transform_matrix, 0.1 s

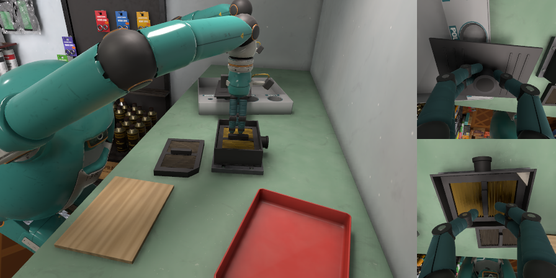R 551 19 92, 0 1 -100, 9 -100 -1, 28, tips 0 -23 146, 12 22 147, -12 22 147. L 527 311 119, 1 0 -100, 9 -100 0, 23, tips 0 20 145, 12 -15 146, -12 -25 146. Base. Camera 587 -649 402, -14 87 -47, 99 17 1
right matrix: 0.996 0.089 -0.002 0.551 0.089 -0.996 0.010 0.019 -0.002 -0.010 -1.000 0.092; gripper: 0.028; thumb: 0.000 -0.023 0.146; index: 0.012 0.022 0.147; middle: -0.012 0.022 0.147
left matrix: 0.996 0.089 0.005 0.527 0.089 -0.996 -0.003 0.311 0.005 0.003 -1.000 0.119; gripper: 0.023; thumb: 0.000 0.020 0.145; index: 0.012 -0.015 0.146; middle: -0.012 -0.025 0.146
base: 0.000 0.000 0.000

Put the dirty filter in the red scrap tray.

right matrix: 0.996 0.089 -0.002 0.514 0.089 -0.996 0.010 0.006 -0.001 -0.010 -1.000 0.109; gripper: 0.025; thumb: 0.000 -0.021 0.146; index: 0.012 0.020 0.146; middle: -0.012 0.020 0.147
left matrix: 0.996 0.088 0.005 0.527 0.089 -0.996 -0.003 0.310 0.005 0.003 -1.000 0.120; gripper: 0.008; thumb: 0.000 0.005 0.139; middle: -0.012 -0.001 0.137
